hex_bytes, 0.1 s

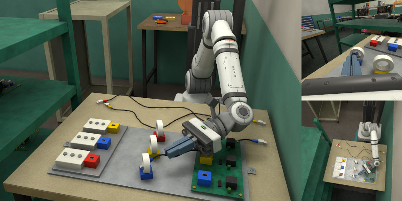R 49 448 593, -87 19 -45, -46 0 89, 3. Base. Camera 519, 0 45 89, 100 0 0

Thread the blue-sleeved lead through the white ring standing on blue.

7EF81A83E7F07B67F9FFF800800800
